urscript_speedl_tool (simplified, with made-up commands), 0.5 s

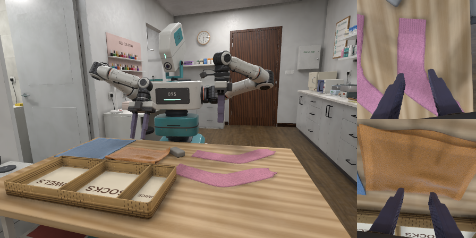R -200 258 940, -14 91 -39, 94 -1 -35, 45. L 184 180 910, -1 100 -1, 27 1 96, 42. Base. Camera 1137, -1 19 98, 100 3 0

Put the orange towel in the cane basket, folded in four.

right: speedl(in_tool([0.007, 0.011, -0.006, -0.04, -0.03, -0.13]), a=5)
right: rq_move(165)
left: speedl(in_tool([-0.030, 0.014, -0.010, 0.00, -0.02, 0.00]), a=5)
left: rq_move(171)
set_base([0.000, 0.000, 0.000])
